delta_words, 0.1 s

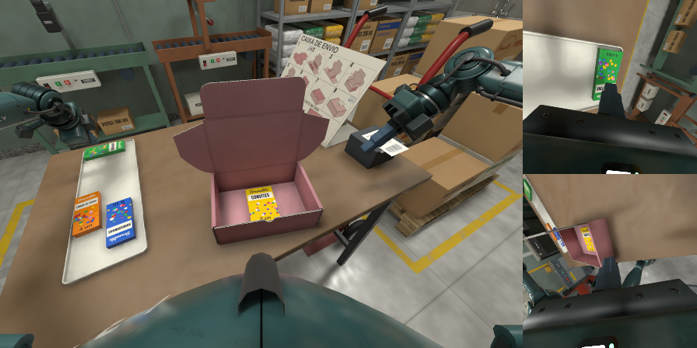R 249 289 368, -63 76 -11, 75 64 15, 0. L -535 377 516, -23 86 46, -35 -52 78, 0. Base. Head 0 46. Camera 450, 0 72 70, 100 0 0

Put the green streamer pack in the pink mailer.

R right 0 open 1 L left 10 down 22 away 22 tipaway 1 ccw 1 open 1 B500500500
